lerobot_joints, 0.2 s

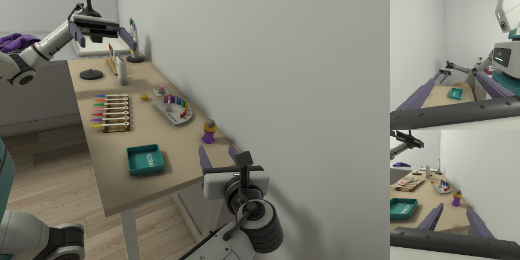R joints 35 12 -12 77 -96 73 -64, 594 -20 61, 25 93 -27, 97 -26 1, 72. L joints 8 55 26 101 -42 91 -46, 383 293 255, 17 -98 -10, -97 -18 14, 128. Torso joints 241. Base. Camera 333 -380 437, 38 72 -58, 91 -40 10
{"right_j1.pos": 35.3, "right_j2.pos": 11.7, "right_j3.pos": -12.0, "right_j4.pos": 76.6, "right_j5.pos": -96.2, "right_j6.pos": 73.3, "right_j7.pos": -64.4, "right_grip.pos": 56, "left_j1.pos": 8.0, "left_j2.pos": 54.8, "left_j3.pos": 26.2, "left_j4.pos": 100.7, "left_j5.pos": -41.9, "left_j6.pos": 91.1, "left_j7.pos": -46.5, "left_grip.pos": 100, "t1.pos": 241.3, "forward.pos": 0.0, "left.pos": 0.0, "turn_left.pos": 0.0}

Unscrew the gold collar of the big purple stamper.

{"right_j1.pos": 42.0, "right_j2.pos": 6.5, "right_j3.pos": -14.9, "right_j4.pos": 63.6, "right_j5.pos": -97.3, "right_j6.pos": 72.4, "right_j7.pos": -70.0, "right_grip.pos": 56, "left_j1.pos": 8.2, "left_j2.pos": 54.9, "left_j3.pos": 26.1, "left_j4.pos": 100.7, "left_j5.pos": -41.8, "left_j6.pos": 91.0, "left_j7.pos": -46.4, "left_grip.pos": 100, "t1.pos": 240.2, "forward.pos": 0.0, "left.pos": 0.0, "turn_left.pos": 0.0}
